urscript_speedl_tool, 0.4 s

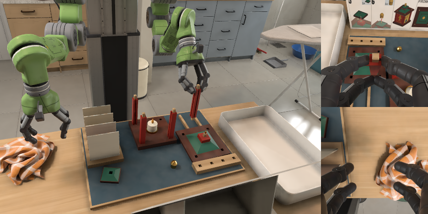R -290 526 557, 0 100 0, -93 0 -35, 62, tips 18 -39 147, 18 39 147, -18 39 146, -18 -39 147. L 159 455 745, 22 75 -62, -94 0 -34, 12, tips 18 14 146, 18 -13 146, -18 -5 145, -18 5 145. Base. Camera 679, 5 59 81, 100 -8 0

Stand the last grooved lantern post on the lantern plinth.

speedl(in_tool([0.000, 0.001, 0.000, 0.00, 0.00, 0.00]), a=5) # right
rq_move(129) # right
set_thumb([0.000, 0.000, 0.000]) # right
set_index([0.000, 0.000, 0.000]) # right
set_middle([0.000, 0.000, 0.000]) # right
set_ring([0.000, 0.000, 0.000]) # right
speedl(in_tool([-0.182, 0.130, -0.073, 0.00, 0.00, 0.00]), a=5) # left
rq_move(255) # left
set_thumb([0.000, 0.000, 0.000]) # left
set_index([0.000, 0.000, 0.000]) # left
set_middle([0.000, 0.000, 0.000]) # left
set_ring([0.000, 0.000, 0.000]) # left
set_base([0.000, 0.000, 0.000])
